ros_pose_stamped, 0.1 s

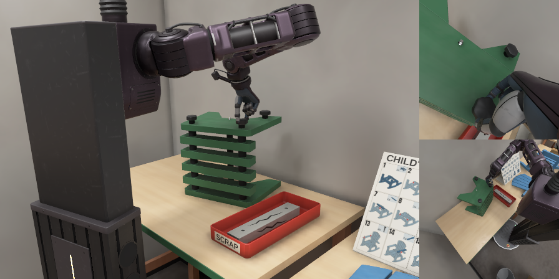R 425 -163 1043, -26 4 -96, 95 -17 -27, 19, tips 12 17 104, 13 60 106, 6 38 53, -8 35 48, -18 34 43. Base. Camera -625 -671 1290, 83 50 -26, 51 -86 -4
pose: {position: {x: 0.4246, y: -0.1634, z: 1.0430}, orientation: {x: -0.759, y: -0.638, z: 0.087, w: 0.102}}
gripper: {position: 0.0194}
thumb: {thumb_x: 0.0121, thumb_y: 0.0171, thumb_z: 0.1041}
index: {index_x: 0.0135, index_y: 0.0603, index_z: 0.1056}
middle: {middle_x: 0.0057, middle_y: 0.0379, middle_z: 0.0529}
ring: {ring_x: -0.0081, ring_y: 0.0347, ring_z: 0.0476}
little: {little_x: -0.0181, little_y: 0.0340, little_z: 0.0431}
base: {forward: 0.0000, left: 0.0000, turn_left: 0.000}

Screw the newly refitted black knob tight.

pose: {position: {x: 0.4250, y: -0.1637, z: 1.0433}, orientation: {x: -0.904, y: -0.406, z: 0.055, w: 0.123}}
gripper: {position: 0.0039}
thumb: {thumb_x: 0.0146, thumb_y: 0.0306, thumb_z: 0.1012}
index: {index_x: 0.0147, index_y: 0.0458, index_z: 0.1023}
middle: {middle_x: 0.0057, middle_y: 0.0374, middle_z: 0.0536}
ring: {ring_x: -0.0086, ring_y: 0.0353, ring_z: 0.0470}
little: {little_x: -0.0178, little_y: 0.0340, little_z: 0.0431}
